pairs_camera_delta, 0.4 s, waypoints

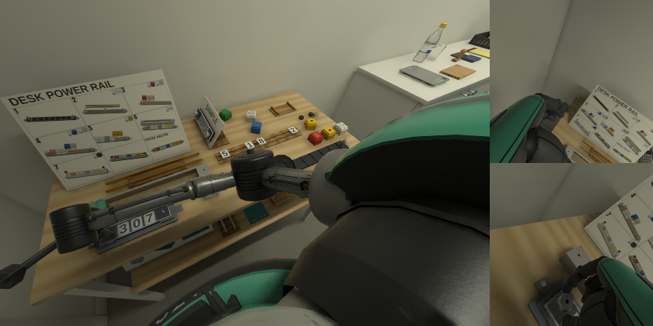R -381 187 480, -3 62 78, -79 -49 37, 13, tips 7 28 125, 24 67 126, 7 45 70, -10 42 62, -22 41 56. L -478 -3 54, 41 -18 89, 91 12 -39, 96, tips 15 12 123, 21 -106 124, 4 -106 125, -13 -107 122, -28 -104 102. Base. Head -34 49. Camera 538, 2 -63 -78

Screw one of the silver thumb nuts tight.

R: position x=+0 y=+0 z=+0 grip=-13 thumb thumb_x=+1 thumb_y=+18 thumb_z=-1 index index_x=+0 index_y=-16 index_z=-3 middle middle_x=+0 middle_y=+0 middle_z=-1 ring ring_x=+0 ring_y=+0 ring_z=-1 little little_x=+0 little_y=+0 little_z=+0 | L: position x=+0 y=+0 z=+0 | base forward=+0 left=+0 turn_left=+0.0
